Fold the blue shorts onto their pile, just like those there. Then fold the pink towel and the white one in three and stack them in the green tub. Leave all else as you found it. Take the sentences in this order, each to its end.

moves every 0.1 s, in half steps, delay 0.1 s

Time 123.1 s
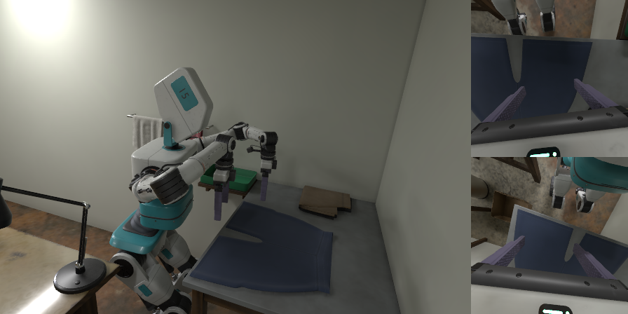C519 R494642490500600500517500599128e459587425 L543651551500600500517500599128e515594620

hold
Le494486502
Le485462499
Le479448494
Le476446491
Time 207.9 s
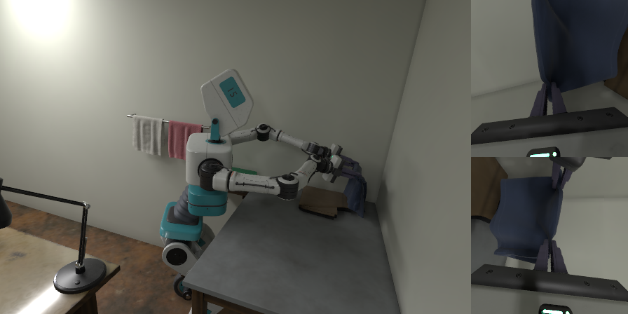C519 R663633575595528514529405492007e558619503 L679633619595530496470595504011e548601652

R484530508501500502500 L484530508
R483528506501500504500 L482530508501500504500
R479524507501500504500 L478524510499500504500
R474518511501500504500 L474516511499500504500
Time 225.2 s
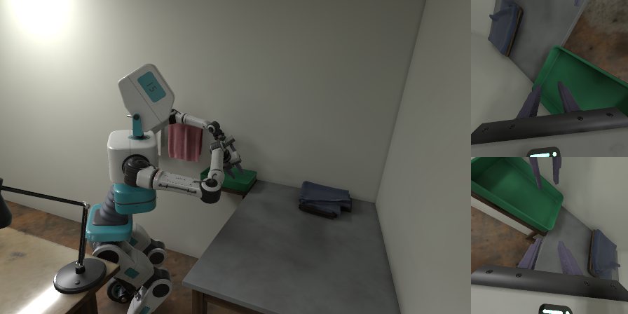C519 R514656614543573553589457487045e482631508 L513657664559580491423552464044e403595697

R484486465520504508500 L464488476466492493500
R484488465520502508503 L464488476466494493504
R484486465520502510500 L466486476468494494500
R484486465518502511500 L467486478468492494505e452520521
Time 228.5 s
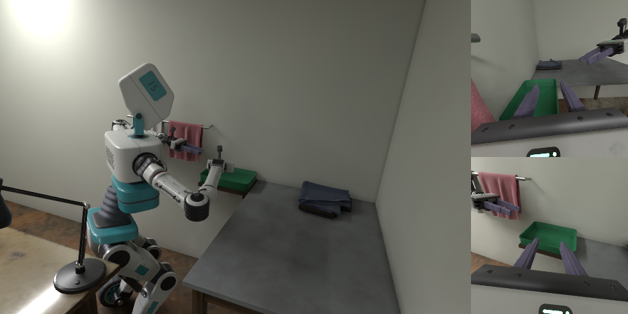C519 R492642612506536593599507491056e473629473 L454642668594519473474493404056e320619700

R500500500 B500500578
B500500579
B500500579
B500500577
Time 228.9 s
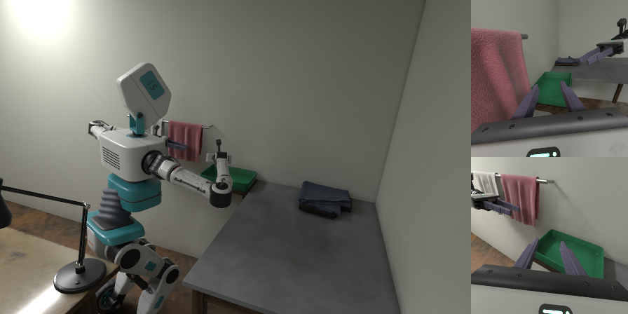C519 R479642639484536592599507514056e493629499 L429642684598519496498493400056e292619683

B500500573
B500500569
B500500563
B500500556
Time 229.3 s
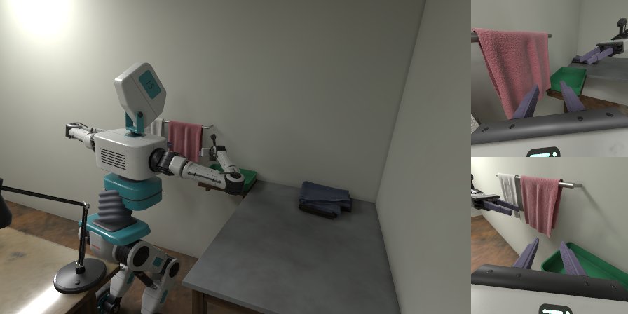C519 R462642660464536586593507536056e506629528 L403642693596519518520493402056e269619662

B500500548
L502500499 B500500539
R502500499 B500500529
B500500519
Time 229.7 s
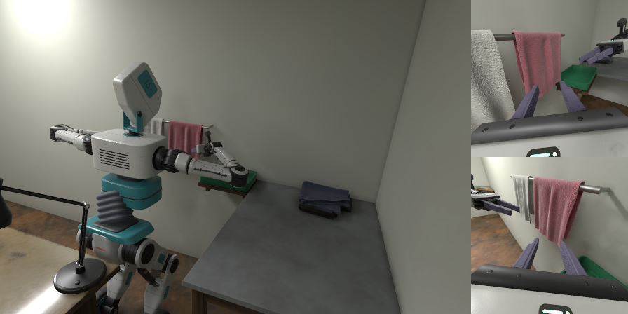C519 R449642671453536581587506548056e511629548 L386642695593519531533493406056e256619645

L502500499 B500500508
R501500497
L503500501
hold
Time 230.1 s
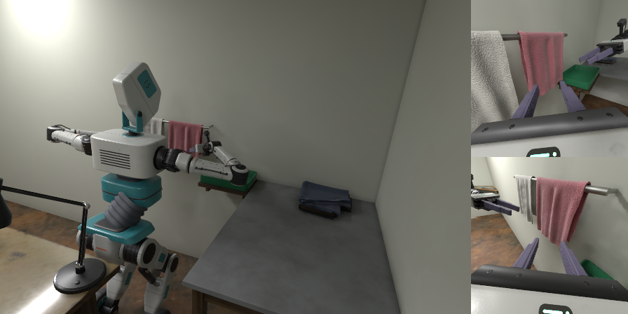C519 R447642673451536580586506550056e512629552 L383642696592519533535493406056e254619641

hold
hold
R503510508502500499500 L503512508502500499500
R505520515 L505524515
R506526519502500499500 L506528519502500499500
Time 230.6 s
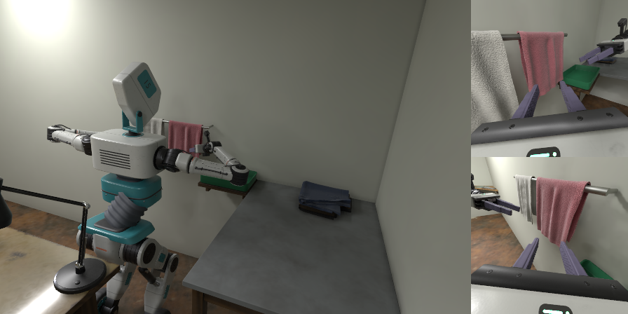C519 R447642673451536580586506550056e512629552 L384642696592519533535494407056e254619642

R509524520504500499500 L506528519504500499500
R509526520504500499500 L507532521505498496500
R510530522504500499500 L506536523
R508534525504500499500 L508540525504500499500e514554510
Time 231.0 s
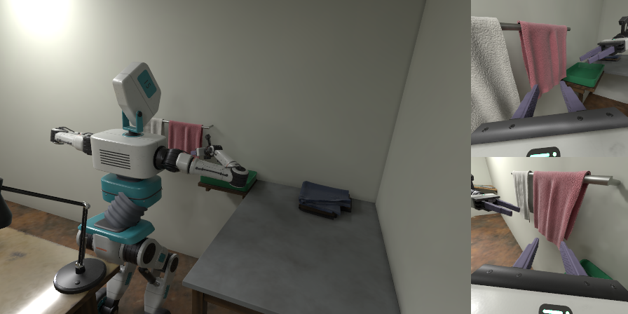C519 R449648678451534580586504550056e512633555 L385649701592518535536496407056e257624645

R510538530504502499500 L508546529506500498500e516556509
R514542533506502498500 L511550532506498498500e520564508
R514546533505500496500 L510554537506496498500e522572503
R511536526 L507544527504498499500e519556500
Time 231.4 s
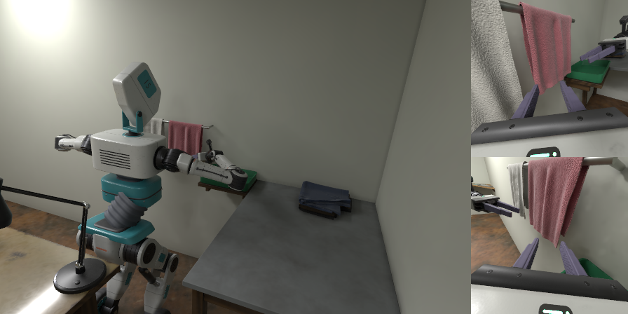C519 R451656684452532582587502550056e511639559 L388658707592515536536498407056e260636647

R505518513502500499500 L503522514e510528499
L501506502502498499500e502506499
hold
L500500500500500500500
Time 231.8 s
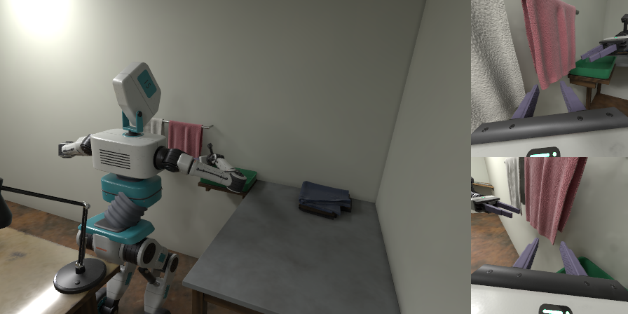C519 R452661688452531582586500550056e510642561 L388664711592514537538500407056e263644647

L500500500
hold
hold
R496504512 L508502506500500500503
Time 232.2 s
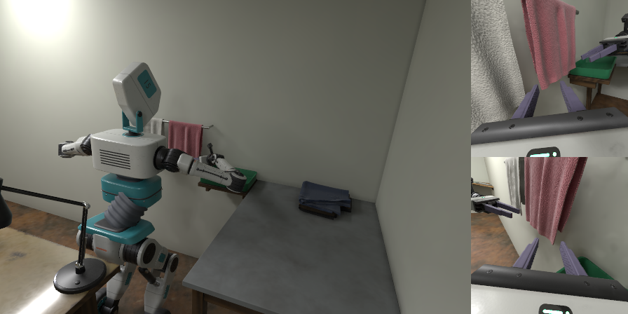C519 R452661687452531582586500550056e510642561 L389664711592514537538500407056e263644647

R489508523 L517506511500500500506
R486512528 L520510514
R488512525 L517510513500500500508
R488510525 L519508512
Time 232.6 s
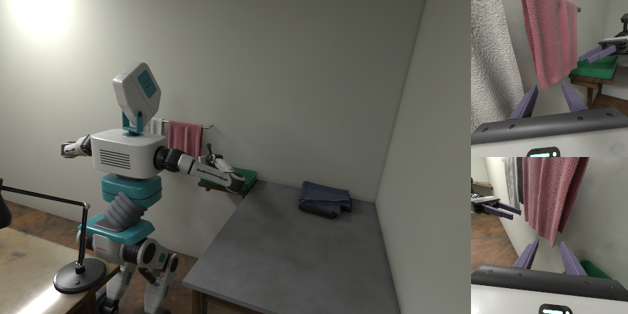C519 R450663692452531582586500550056e509645566 L392665713592514537538500407064e265645650

R488512527 L520508514
R486512528 L524508513
R484510527 L528506514
R484510527 L532504512
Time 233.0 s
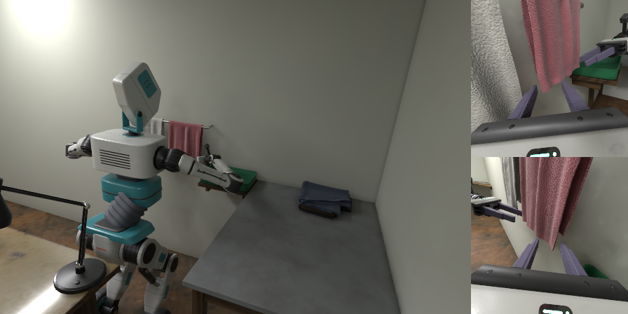C519 R447666698452531582586500550056e507649572 L397667716592514537537500407064e269647654

R486510526 L529504511
R491506516 L516504505
R498502505 L505502502
hold
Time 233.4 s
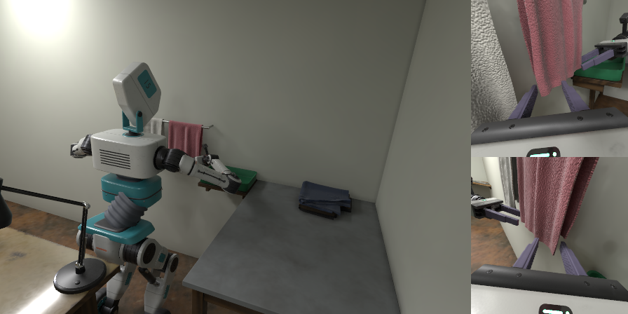C519 R444667702452531582586500550056e504652577 L402668718592514537538500407064e274647658

hold
R500500500500500500469 L500500500500500500461
hold
hold
hold
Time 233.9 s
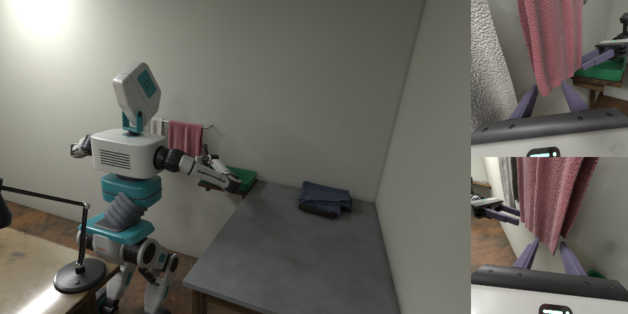C519 R444667702452531582586500550053e504653577 L402668718592514537538500407052e274647658

hold
hold
R500500500500500500475 L499500498500500500490
L500500500500500500490
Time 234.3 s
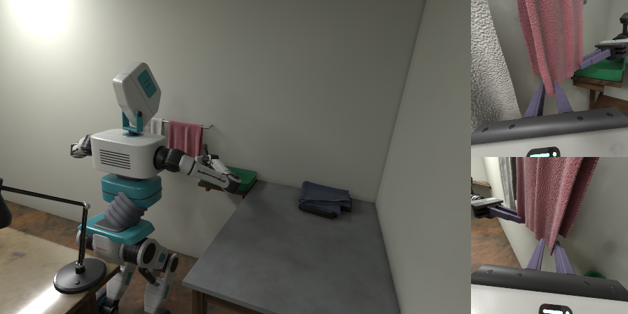C519 R444667702452531582586500550025e504653577 L402668718592514537538500407025e274647658

L498500501500500500492
L500500500500500500492
L500500500500500500494
L500500500500500500494
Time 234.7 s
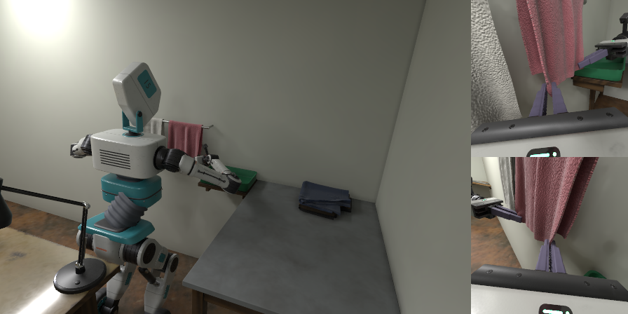C519 R444667702452531582586500550003e504653577 L401668718592514537538500407012e274647658

L500500500500500500494
hold
hold
hold
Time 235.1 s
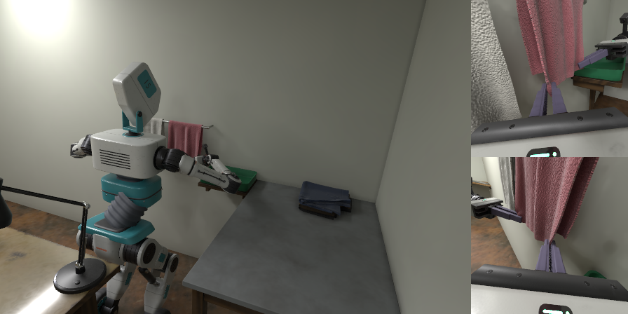C519 R444667702452531582586500550003e504653577 L402668718592514537538500407012e274647658

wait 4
R492498477492500503500 L492496477492500503500
R484496453485500505500 L482492453486500507500
R481494443483500506500 L477490445484500508500
R481492445483500506500 L477490446483502506500
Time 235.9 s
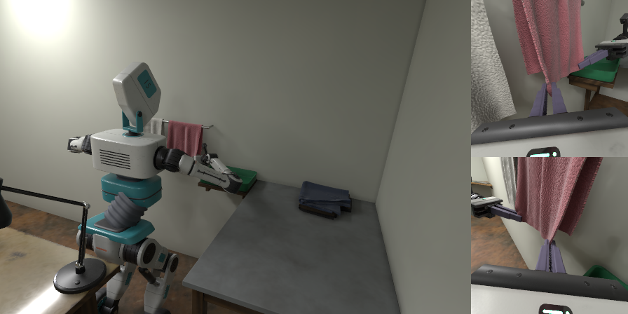C519 R442667696452536580587505550003e505651575 L399667711591519537538495408012e271640659

R481488450484500508500 L481486450481502506500
R481482451482500508500 L481480451482500508500
R482478453481500506500 L482480453484500508500
R483476455483498506500 L483480455484502508500
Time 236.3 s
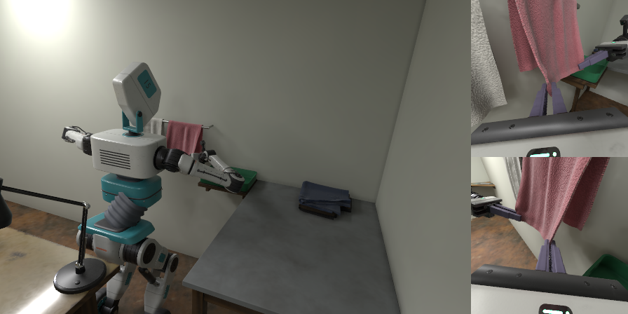C519 R438663685450543575586516548003e508647570 L395663700590528534539484409012e266623657

R481476456484498508500e511470488 L483478455481502506500
R483478457484500508500 L483478457483500506500
R487482468485500505500 L489482468487500506500
R494486481491500503500 L494486483491500505500
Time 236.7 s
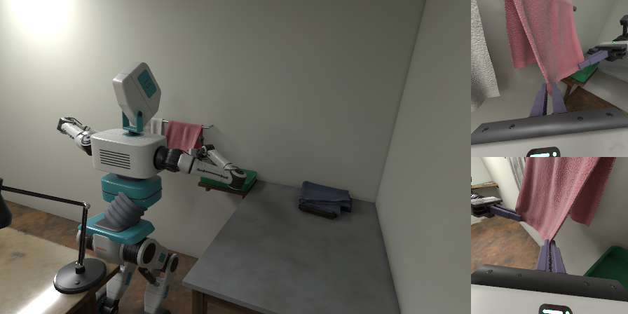C519 R435658675448550569585526546003e510641567 L391658691589535529539474412012e263609654

R496488489492500503500 L496488489493500504500e499474492
R494488487492500503500 L496488489494500502500e492488490
R494486487493498504500 L494486489494500502500e494492489
R496488489493498504500 L496486489492500503500e490496489
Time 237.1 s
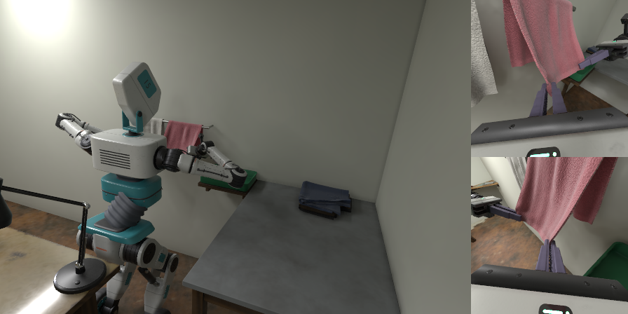C519 R433656672447553566585530544003e510639568 L390656688588539528540471413012e263603652

R495486487491500503500 L495486487491500503500e492500488
R494484483491500503500 L494484483491502503500e491500486
R494482483491500503500 L494482481491502503500e491496486
R494482483489500504500 L495482480489500504500e492494488
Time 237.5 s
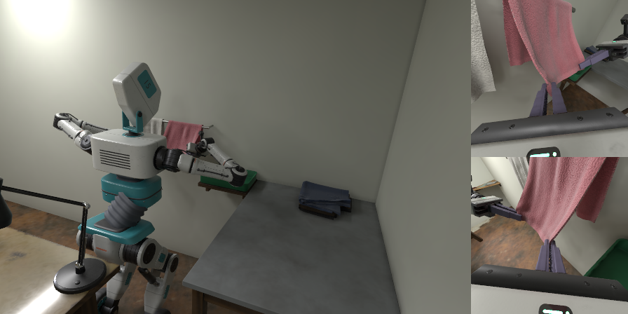C519 R433652669445556562584535542003e511638568 L389652685587543525541466415012e261602649

R493480479487500506500 L495480479487500505500e492500488
R490472470482500508500 L490472470483500506500e486514484
R488460466477500508500 L488462464477500508500e485522486
R487452468477500508500 L489454468476502510500e494512496
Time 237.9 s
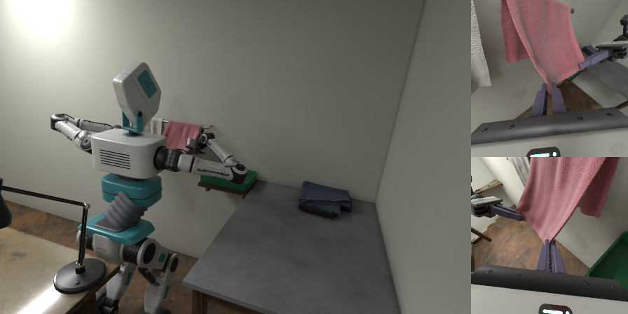C519 R431647663443560556582544537003e511635569 L387646679585549520543458420012e259603645

R489450474477500508500 L492450471478502510500e503498501
R492448475476500510500 L493446473477500508500e503494503
R492446475476500510500 L493446475477500506500
R492446475477500508500 L492448475475500508500
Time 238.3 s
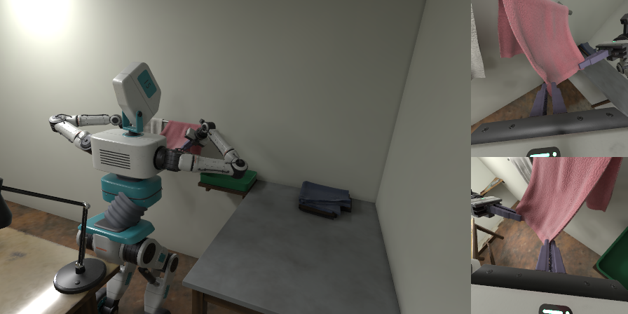C519 R429635657439565545579555528003e511631577 L385635673582557510546448428012e258604645

R492446477479500507500 L494446477477502508500
R495444485482500508500 L496442482481502506500
R497442491484500508500 L499440490483500506500
R498440494483500506500 L498440494485500505500
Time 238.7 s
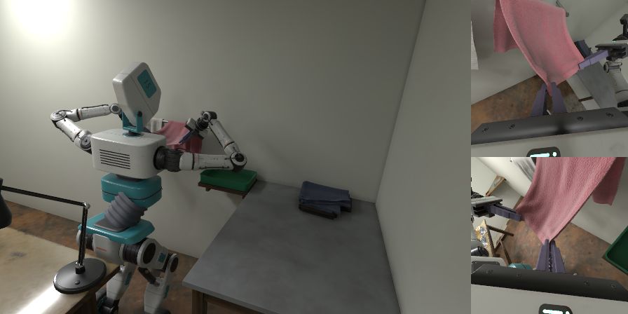C519 R427623653435568535576562520003e510625584 L384623668578562500548439437011e261599646

R498440494483500506500 L498440494485500505500e518464504
R496440493486500507500 L497440492485500505500e522468507
R498440494487500506500 L500438494487500505500e524474513
R499438498491500503500 L501440497491500503500
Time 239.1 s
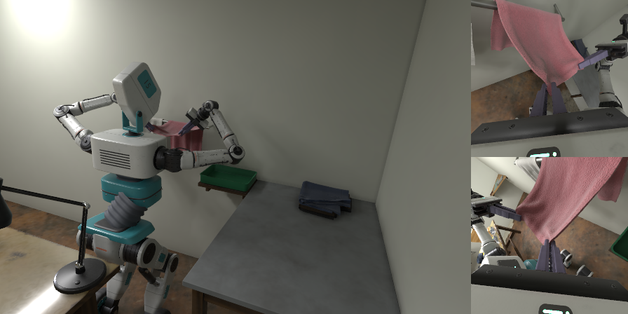C519 R427610651432568526573568512003e507618593 L384610667576565493551435444011e265591648

R500438500492500503500 L501440502492500503500
R501438502494500502500 L501436502494500502500e525480512
R501438502495500504500 L503436501494500502500
R501438502495502504500 L503438501494500502500
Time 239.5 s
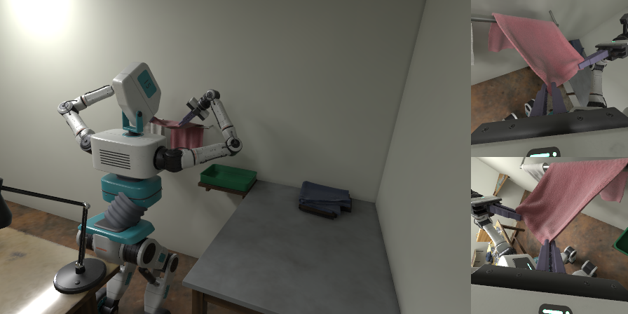C519 R427596651431569522571569509003e503609599 L384596667574566489553433448011e270586651

R501436502494502502500 L503438501496500501500e528480514
R501436502496500501500 L500438500496500501500
R501438502496500501500 L501440502496500499500e530482515
R500440500 L502440499e532482512
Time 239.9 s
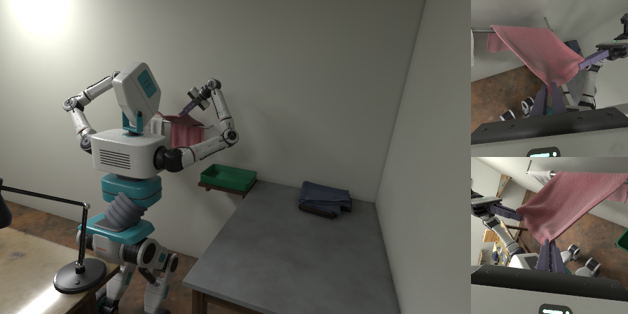C519 R427582652430568519570571506003e498600604 L384582667573567487553432450011e277581654

R500442500 L502442499e530480509
R500442500e478446493 L500440500500500500500e535480509
R500440500e477442489 L500440500
R500438500e472448497 L502440499
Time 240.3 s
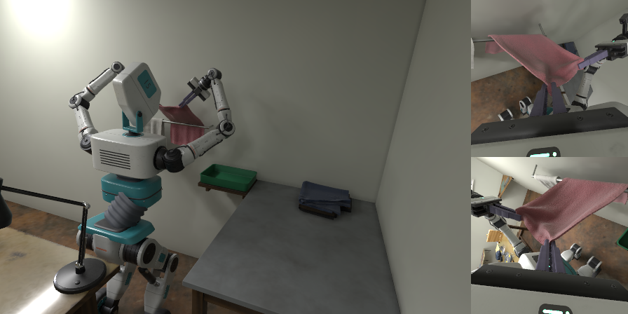C519 R427569652430569519570571505003e493589605 L384569667573567486553431451011e284577656

R500440500e468446494 L502440499
R500442500e464444489 L502442499
R499450498 L500450500
R499474498 L500472500
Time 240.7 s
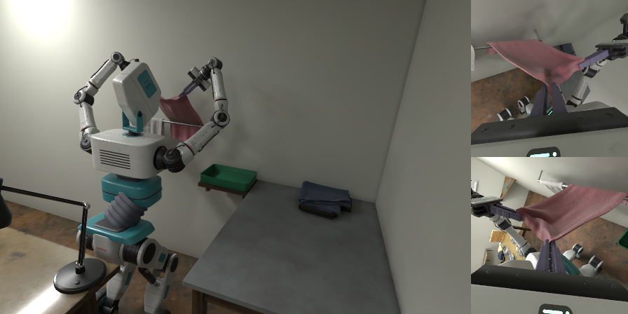C519 R428556652430569519570571505003e486577604 L384556667573567486553431451011e291570655

hold
R501500502
hold
hold
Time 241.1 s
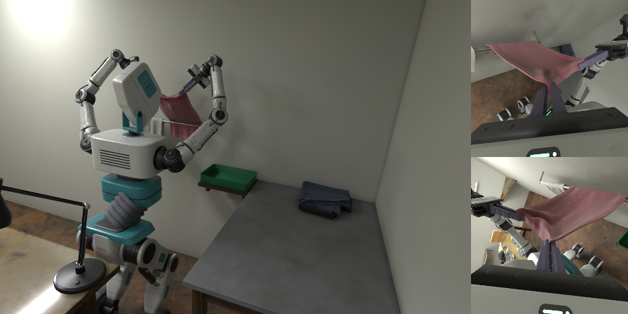C519 R427554652430568519570571505003e483574604 L384554667573567486553431451011e294568654

hold
R500494500e502494499 L500494500e501494502
R500482500e502482499 L500482500e501482502
R500468500e502470499 L499470498e500468500
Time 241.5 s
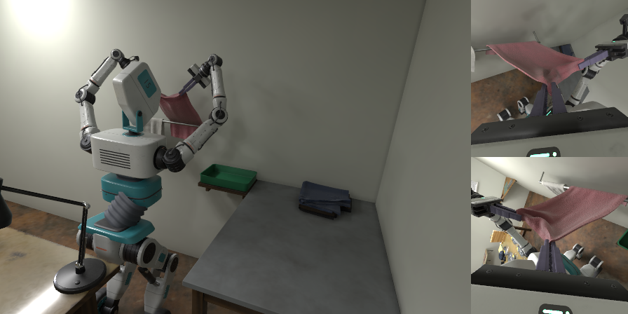C519 R427553652430568519570571505003e483573604 L384553667573567486553431451011e294568654

R500458500e498460501 L499458498e502460499
R500450500e492452501 L500450500e508454497
R500450500e492452501 L500450500e508454499
R500456500e498458501 L500456500e502458499
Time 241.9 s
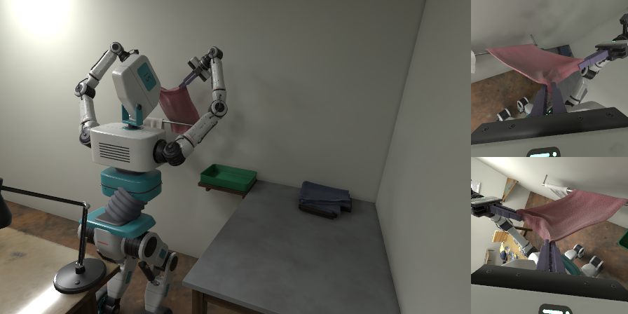C519 R427543652430568519570571505003e482564604 L384543667573567486553431451011e295559654

R500460500e502460499 L501460502e498460501
R500460500e504460499 L500460500e498460501
R500456500e500456500 L500456500e502456499
R500456500e500458500 L500456500e502456499
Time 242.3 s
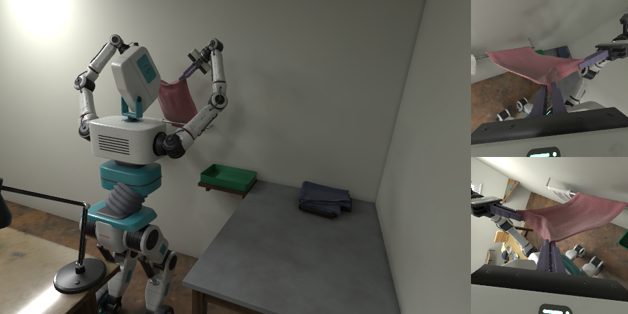C519 R428534652430568519570571505003e482555604 L384534667573567486553431451011e295550654

R500458500e500460500 L500458500e500458500
R500462500e502462499 L500460500e498460501
R500460500e502460499 L500460500e500460500
R500460500e502460499 L500460500e498460501
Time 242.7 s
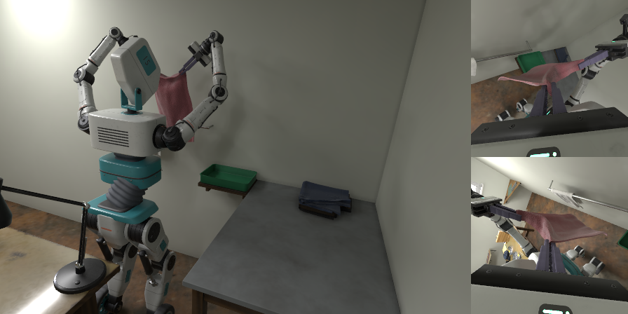C519 R428525652430568519570571505003e482546604 L384525667573567486553431451011e295541654

R500458500e500460500 L500458500e500458500
R500460500e502460499 L500460500e498460501
R500466500e508466499 L500468500e494464502
R500478500e513478500 L500478500e490472501
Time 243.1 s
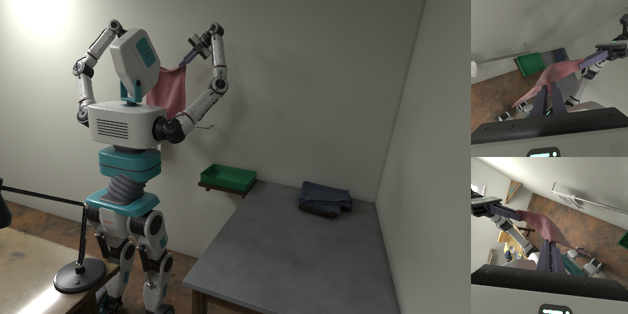C519 R427516652430568519570571505003e482537604 L384516667573567486553431451011e295532654

hold
hold
hold
hold
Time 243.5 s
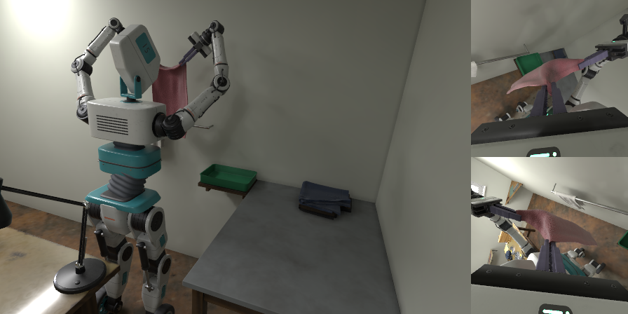C519 R428514652430568519570571505003e483534604 L384514667573567486553431451011e294528654

hold
hold
hold
B500500496
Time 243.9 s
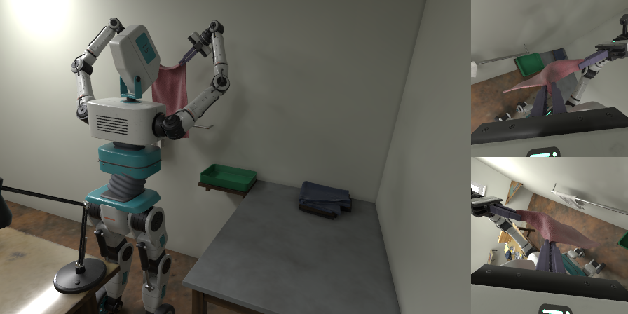C519 R427514652430568519570571505003e483534604 L384514667573567486553431451011e294528654

B500500489
B500500480
B500500471
L502500499 B500500462
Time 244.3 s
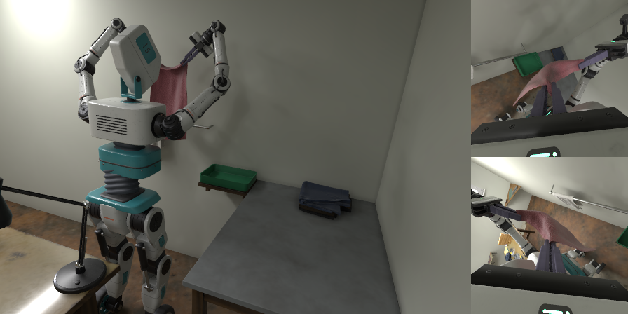C519 R431514649431568522571571502003e484534600 L388514667573567483551431449011e296528657

B500500455
B500500448
R502498499500502500500 B500500442
B500500436
